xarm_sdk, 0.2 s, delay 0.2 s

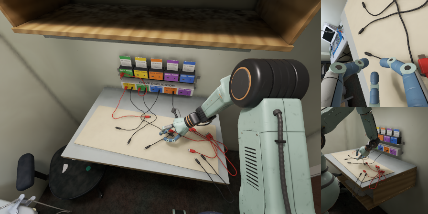R 397 250 901, -20 74 -64, 17 -62 -76, 26, tips 0 -21 146, 18 10 147, -18 10 147. Base. Head 8 50. Camera 46 221 1555, 64 9 -77, 14 -99 0
arm.set_servo_cartesian([397.3, 250.4, 901.0, -130.1, 0.0, 15.0])
arm.set_gripper_position(153)
arm.move_thumb(0.0, -21.3, 146.4)
arm.move_index(17.8, 10.1, 146.9)
arm.move_middle(-17.6, 10.4, 146.8)
base.move(0.0, 0.0, 0.0)
head.move(8.1, 49.9)

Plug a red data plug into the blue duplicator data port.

arm.set_servo_cartesian([427.8, 198.9, 907.9, -130.1, 0.0, -1.3])
arm.set_gripper_position(160)
arm.move_thumb(0.0, -21.2, 147.2)
arm.move_index(18.3, 10.3, 147.1)
arm.move_middle(-18.1, 10.6, 147.0)
base.move(0.0, -0.1, 0.0)
